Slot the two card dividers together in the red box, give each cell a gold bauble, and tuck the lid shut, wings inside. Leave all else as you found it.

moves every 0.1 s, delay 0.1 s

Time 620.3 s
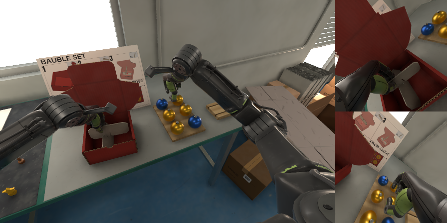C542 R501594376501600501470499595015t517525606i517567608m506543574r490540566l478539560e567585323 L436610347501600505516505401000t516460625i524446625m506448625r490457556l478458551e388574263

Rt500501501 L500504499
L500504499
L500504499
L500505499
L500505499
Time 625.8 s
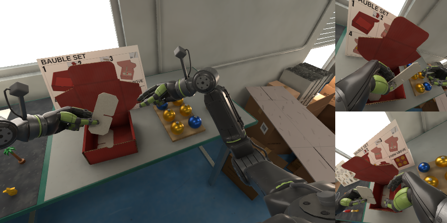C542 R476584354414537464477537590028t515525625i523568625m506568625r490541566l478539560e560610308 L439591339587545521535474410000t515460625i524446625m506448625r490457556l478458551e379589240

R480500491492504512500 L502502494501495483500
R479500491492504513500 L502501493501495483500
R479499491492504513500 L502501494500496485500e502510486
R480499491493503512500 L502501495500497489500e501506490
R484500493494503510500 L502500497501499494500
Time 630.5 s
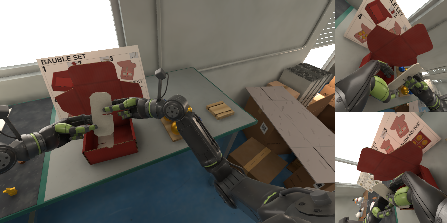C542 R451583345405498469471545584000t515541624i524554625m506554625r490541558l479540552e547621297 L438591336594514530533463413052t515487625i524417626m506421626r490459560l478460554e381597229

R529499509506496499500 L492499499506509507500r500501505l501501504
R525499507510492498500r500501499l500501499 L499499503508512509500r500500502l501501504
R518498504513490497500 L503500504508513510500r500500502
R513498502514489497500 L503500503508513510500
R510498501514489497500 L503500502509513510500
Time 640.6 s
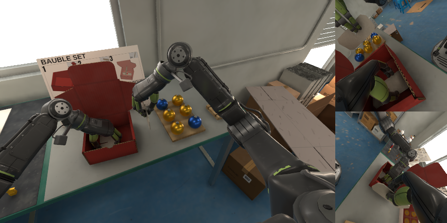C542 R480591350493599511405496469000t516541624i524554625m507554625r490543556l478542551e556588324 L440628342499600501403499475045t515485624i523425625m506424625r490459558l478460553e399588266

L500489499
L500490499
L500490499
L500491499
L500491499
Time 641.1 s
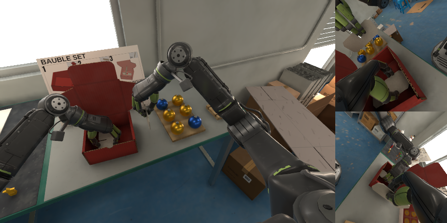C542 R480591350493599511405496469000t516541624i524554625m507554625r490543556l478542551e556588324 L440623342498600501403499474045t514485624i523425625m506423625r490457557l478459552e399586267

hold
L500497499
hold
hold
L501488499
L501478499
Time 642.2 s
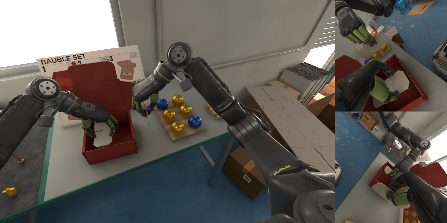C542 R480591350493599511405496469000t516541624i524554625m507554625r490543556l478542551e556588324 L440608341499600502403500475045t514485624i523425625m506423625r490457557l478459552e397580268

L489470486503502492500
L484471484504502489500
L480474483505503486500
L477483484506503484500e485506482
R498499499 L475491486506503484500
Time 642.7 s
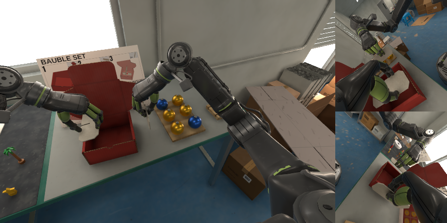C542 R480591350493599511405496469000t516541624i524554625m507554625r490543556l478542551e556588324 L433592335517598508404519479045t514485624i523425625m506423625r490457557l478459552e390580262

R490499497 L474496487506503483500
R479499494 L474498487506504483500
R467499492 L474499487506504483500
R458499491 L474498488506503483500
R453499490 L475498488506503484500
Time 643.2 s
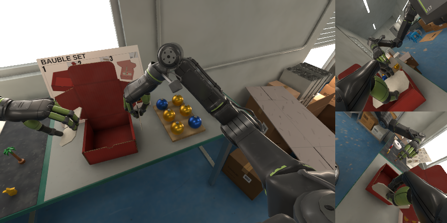C542 R471591348493599511405496469000t516541624i524554625m507554624r490543556l478542551e550587325 L420589328548586517414550490045t514485624i523425625m506423625r490457557l478459552e385586253

R453499489500499500500 L476498488506504484500
R455501489 L480499489505503486500
R460504491 L485499492504502489500
R475510494 L493499495502502495500
R491516497 L499498498
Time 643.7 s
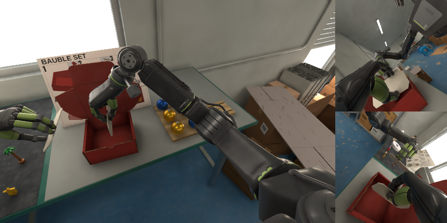C542 R446593344493599510405497468000t516541624i524554625m507554624r490543556l478542551e531584325 L409588323571567522431572500045t514485624i523425625m506423625r490457557l478459552e386589250

R501512499 L502498500500500500500
R503504499 L503499500500500500500
R501500499 L502499499
hold
hold
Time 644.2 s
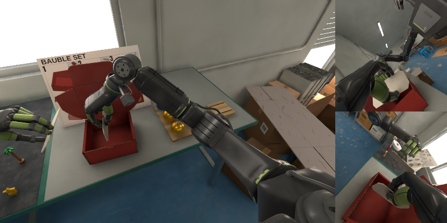C542 R444598343493599511405497469000t516541624i524554625m507554624r490543556l478542551e529587324 L408588323572566521432573501045t514485624i523425625m506423625r490457557l478459552e386589251

hold
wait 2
R503498500
R504498500 L503498500
hold
hold
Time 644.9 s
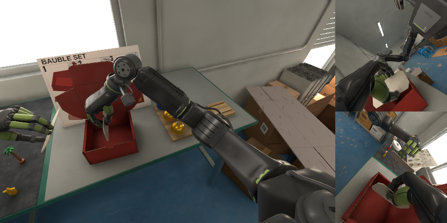C542 R444597343493599511405497468000t516541624i524554625m507554624r490543556l478542551e530587324 L408588323572566521432573501045t514485624i523425625m506423625r490457557l478459552e386589251

hold
R501508504
R501517507499499501500
R501523505
R501525502
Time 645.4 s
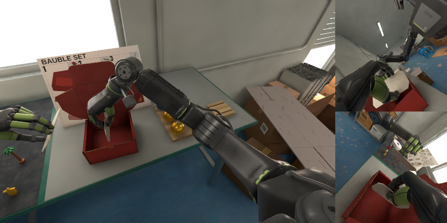C542 R444601345492599510405496468000t516541624i524554625m507554624r490543556l478542551e530588323 L409588323572566521432573501045t514485624i523425625m506423625r490457557l478459552e386589251

R501528500
R502527500
R502524500
R501520499
R501512499 L501499499
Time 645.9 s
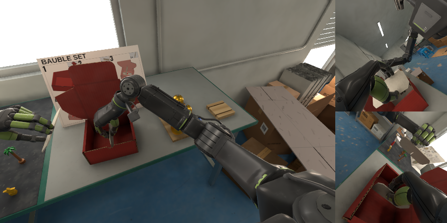C542 R444616346492599509405496468000t516541624i524554625m507554624r490543556l478542551e532595320 L409588323572566521432573501045t514485624i523425625m506423625r490457557l478459552e386589251

R501504499
hold
hold
R501500499500499500500
R501502498501499500500
R500503498
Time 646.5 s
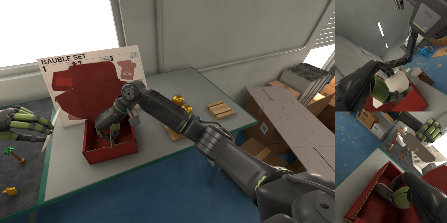C542 R444620346492599510406496467000t516541624i524554625m507554624r490543556l478542551e533597319 L408588323572566521432573501045t514485624i523425625m506423625r490457557l478459552e386589251

R501504499
R501499499
hold
hold
hold
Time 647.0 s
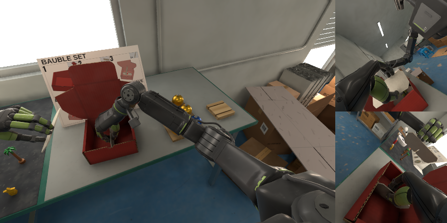C542 R444620345492599510406496467000t516541624i524554625m507554624r490543556l478542551e532597319 L408588323572566521432573501045t514485624i523425625m506423625r490457557l478459552e386589251

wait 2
Rt501511496i499495498m499495498
Rt500504498i500498499m499498499
Rt500499500i500501500m500501500
Rt500497500i500503500m501503500
Rt500496500i500505500m501505500
Rt500489500i500510500m500510500r500498503l500499501
Rt499491500i500507500m499508500r500498506l501498505
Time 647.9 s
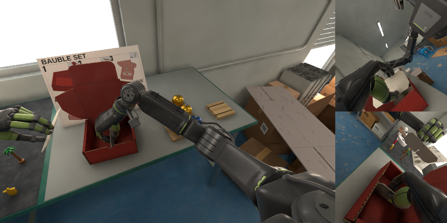C542 R444620345492599510406496467004t516538624i524557625m507557625r490543556l478542551e533597319 L408588323572566521432573501045t514485624i523425625m506423625r490457557l478459552e386589251

Rr500498506l500499504
Rm499501501r500500503l500499503
Rr500500502l500500502
Ri499500500r500500502
Rr500499503l501500502
Rt500501500r500500502
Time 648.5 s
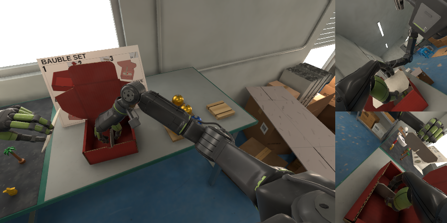C542 R444620345492599510406496467020t515529624i524564625m506564626r490540564l478540557e533597319 L408588323572566521432573501045t514485624i523425625m506423625r490457557l478459552e386589251

Rr500500502l500500502
Rl500500502
R501498500t500498500i500502501m500502500r500500501
R501493500i500502500
R501486499
R501483499
R501482499
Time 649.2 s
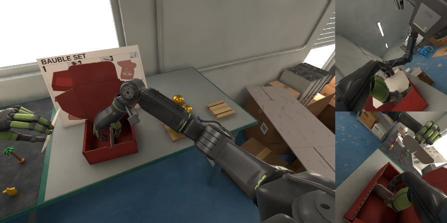C542 R444617345492599510406496467023t515528624i523566625m506566626r490540566l478540559e532596320 L408588323572566521432573501045t514485624i523425625m506423625r490457557l478459552e386589251

R501478499
R501471500
R502462500500500502500
R502454501499500504500
R504459501497501509500
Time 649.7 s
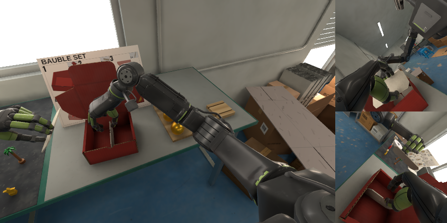C542 R444601345490599510406494467023t515527624i523566625m506566626r490540566l478540559e531590323 L408588323572566521432573501045t514485624i523425625m506423625r490457557l478459552e386589251

R504469502495501515500 L502499500
R505478502495502518500 L510499502
R505482502495502518500 L519498505
R505483502495502518500 L524497507
R504483502495502518500 L526497508
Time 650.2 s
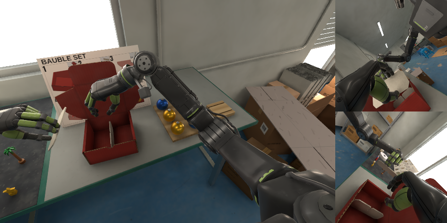C542 R445586346462593503411465471023t515527624i523566625m506566626r490540566l478540559e535592322 L413588325572566521432573501045t514485624i523425625m506423625r490457557l478459552e387591251

R504484502495502518500 L528498508
R504484502495501518500 L528498508
R504486501495501515500 L528498508499500500500
R503489500496501512500 L527498508
R501493500498501507500 L524498507
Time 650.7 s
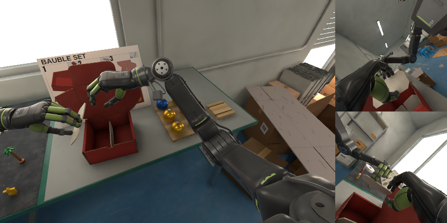C542 R445578347436577497426437478023t515527624i523566625m506566626r490540566l478540559e538600318 L428587329572567520432573500045t514485624i523425625m506423625r490457557l478459552e391594254

R500496500499500503500 L520497506e504501504
L512498503e502500502
L505499500
R501499498
hold
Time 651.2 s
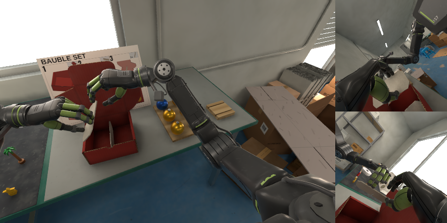C542 R445576347432573496429433479023t515527624i523566625m506566626r490540566l478540559e538602316 L435587332572567520432573500045t514485624i523425625m506423625r490457557l478459552e394595256

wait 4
R500499499 L500499499
hold
hold
hold
R496505500501500500500
R491510500
R488513499
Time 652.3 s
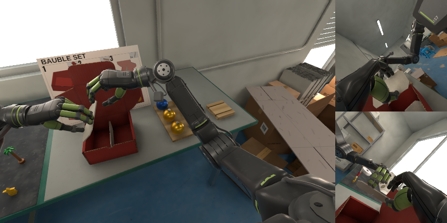C542 R444577347432574496429433478023t515527624i523566625m506566626r490540566l478540559e537602316 L435587332572567520432573500045t514485624i523425625m506423625r490457557l478459552e394595256

R489512499e499501499
R490511498e503498501
R492509499e501499500
R495506499
R498502499
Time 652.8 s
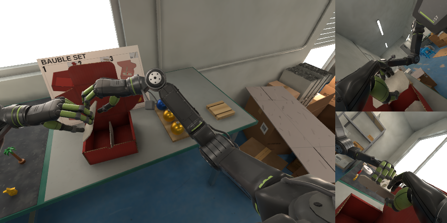C542 R438584347432574497429433478023t515527624i523566625m506566626r490540566l478540559e536603315 L435587332572567521432573500045t514485624i523425625m506423625r490457557l478459552e394595256

hold
hold
hold
Rt500506500i500496501m500494500
hold
Ri500495500m500494500
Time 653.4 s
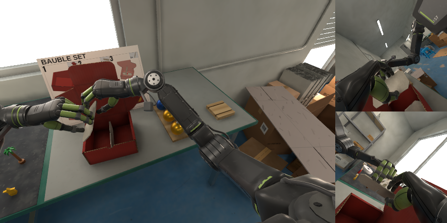C542 R437585347432574496429433478019t515530624i523564626m506563626r490540566l478540559e536603315 L435587332572567520432573500045t514485624i523425625m506423625r490457557l478459552e394595256

Rt500505500i500493500m500494500
Rt500504500i500493500m500494500
Rt500504500i500494500m500494500
Rt500505500i500493499m500494499
hold
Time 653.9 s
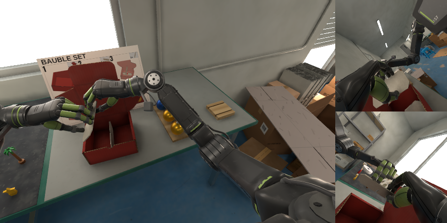C542 R437585347432574496429433478003t515537624i524555626m506554626r490540566l478540559e536603315 L435587332572567520432573500045t514485624i523425625m506423625r490457557l478459552e394595256

Rt500502500m500499500
Rt501506498m500498499r500500499
Rt501511496i499495498m500495497r500500497l500500498
Rt501515494i498493497m500493496l501500497
Rr500500497
Ri498492497m499492497r500500497l501501498 L500498499t501495499i500501500m500503499r499500501l500500501
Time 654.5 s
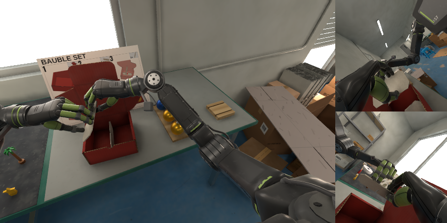C542 R437585347432574496429433478000t515539624i524552625m507552625r490540563l479540557e536603315 L435587332572567520432573500045t514485624i523425625m507423625r490457557l478459552e394595256

Rt501514495r500500497l500500498 Lt501499500i500497501m500499500r500502503l500500502
Rr500500497l500500498 L499498499t501503500i500493500m500495500r500501503l500501503
Lt500505500i500492500m500494500r500502507l501502506
Ri498493497m499493496r500501497l500501498 L497495498
L492490497r500501505
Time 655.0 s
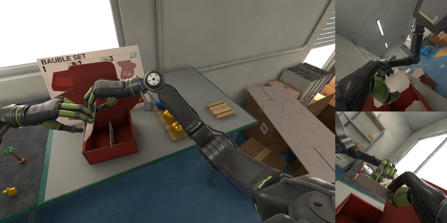C542 R437585347432574496429433478000t515539624i524552625m506552626r490540559l479540554e536603315 L434587331572567520432573500054t515488624i523418625m507418625r490460563l478461557e394595256

L485487495498498500500l500500502
Rt502515495r500501498l500501498 L478487493495495499500
L475490492491493498500
L475494492488491498500
R501499499500503499500r499502499 L476498493487489498500
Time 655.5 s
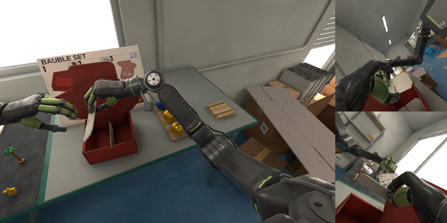C542 R437585347432574496429433478000t515539624i524552625m506552625r490541556l478542551e536603315 L423581329571567520434574488057t515489624i523417625m507417625r490460566l478461560e389592253

R503500499498507497500 L477499494486488498500
R504501499496511495500 L477498494486488498500
R505501500495514494500 L477498494486488498500
R506500501495515494500 L479499494486488498500e487494483
R506501500495515493500 L481500495487488498500e488493483
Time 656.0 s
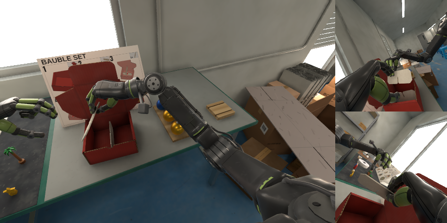C542 R439586348439579504421439496000t515539624i524552625m506552625r490543556l478542551e539604315 L410581326570569517443569455057t515489624i523417625m507417625r490460566l478461560e383591244

R505501500495515493500 L485500496487489498500
R505501500494515493500 L490500497486489498500
R505501501494515493500 L493500498486488498500
R505500501495515493500 L494500499487488498500
R505501500495516493500 L494500498487489498500
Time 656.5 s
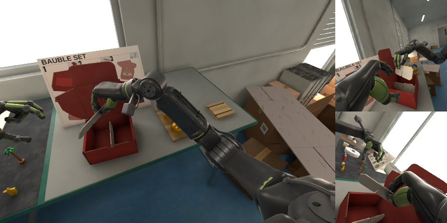C542 R442588349452587511417451525000t515539624i524552625m506552625r490543556l478542551e541604315 L403582324569571514459555427057t515489624i523417625m507417625r490460566l478461560e377588235

R505501500495516493500 L495501498486489498500
R505500501495515493500 L495501499486488498500
R505501501494515493500 L494500499487488498500
R505501501494515494500 L495500499487488498500
R505501501495515493500e490492505 L495500499486488498500
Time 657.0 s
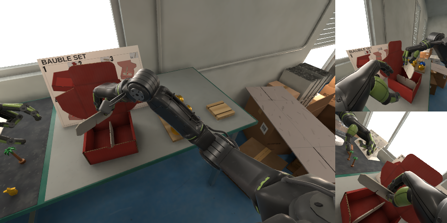C542 R444589349467593513423465554000t515539624i524552625m506552625r490543556l478542551e536602316 L399583324570571511479535409057t515489624i523417625m507417625r490460566l478461560e374585229

R505501501495515493500e493486509 L495500498486488498500
R505501501495516493500e495482511 L494500498486489498500
R505501501495516493500e494480511 L494501499487489498500
R505501501494515493500e493479511 L495501499487488498500
R505502502494515493500e492479510 L495500498486488498500
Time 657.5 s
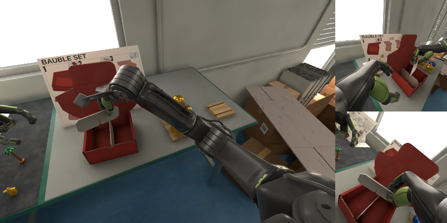C542 R447591350482598511439481577000t515539624i524552625m506552625r490543556l478542551e533595320 L396584324571570508501510400057t515489624i523417625m507417625r490460566l478461560e371580226

R505502502495515493500e491478509 L495500498486489498500
R505501502495515493500e490478508 L495500499486489498500
R505501502494515493500e489479506 L495500499486488498500
R505507501495513494500e493483505 L495500499487489499500
R504516500497509495500e499491503 L496500498490491499500
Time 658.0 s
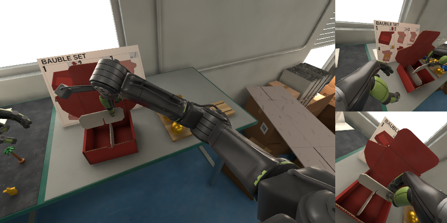C542 R450592351497600503463497593000t515539624i524552625m506552625r490543556l478542551e528583325 L392585323572569505523483404057t515489624i523417625m507417625r490460566l478461560e370575225

R504521501498505497500e504497502 L498500499493494499500
R502521500499502499500e506501501
R502515500e504503500
R501507499
hold
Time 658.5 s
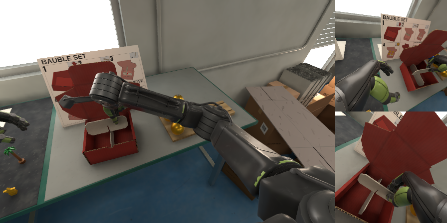C542 R451602352501600500469500595000t515539624i524552625m506552625r490543556l478542551e530582326 L391585323573568504529474408057t515489624i523417625m507417625r490460566l478461560e369573226

R501499499
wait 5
L502499499
hold
hold
L502498500
hold
hold
R502499498502500501500
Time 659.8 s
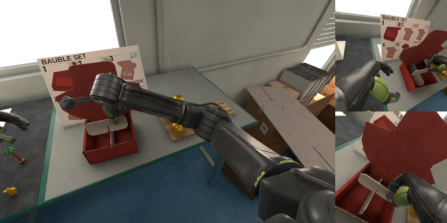C542 R451602351501600500469500595000t515539624i524552625m506552625r490543556l478542551e530582326 L391585323573568504529475408057t515489624i523417625m507417625r490460566l478461560e370573226

R503500496505500502500
R503501495505500502500
R503502497503500501500
R502504498
R501504499
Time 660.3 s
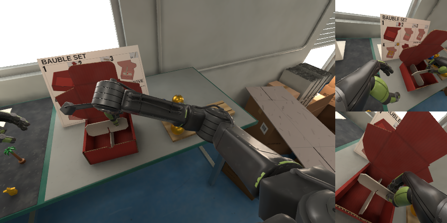C542 R451603350499600506469494595000t515539624i524552625m506552625r490543556l478542551e532584326 L391585323573568504529475408057t515489624i523417625m507417625r490460566l478461560e370573226

R501504499
R501504500
R501504500
R501504499
R502504499
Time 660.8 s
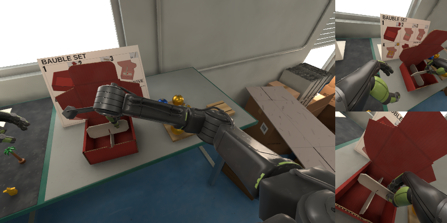C542 R451606350499600506469494595000t515539624i524552625m506552625r490543556l478542551e532585325 L391585323573568504529475408057t515489624i523417625m507417625r490460566l478461560e370573226

R502504499
R501504500
R501504500t503515494
R501504499
R501504499
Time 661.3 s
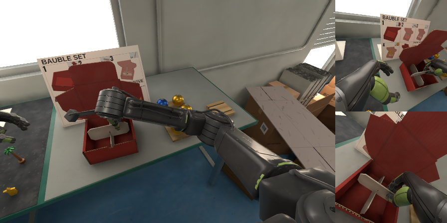C542 R451609350499600506469494595000t515539624i524552625m506552625r490543556l478542551e533587325 L391585323573568504529475408057t515489624i523417625m507417625r490460566l478461560e370573226

hold
hold
hold
R501500500
R501502501501500501500
R501503502
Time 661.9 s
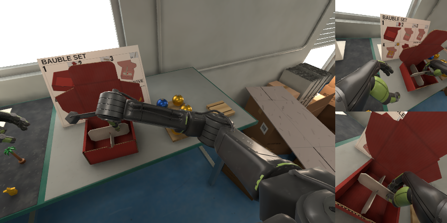C542 R451610350499600506469494595000t516539624i524552625m506552625r490543556l478542551e533588324 L391585323573568504529475408057t515489624i523417625m507417625r490460566l478461560e370573226

R501502503501500500500
R501502503
R501503502
R501504501
R501503501
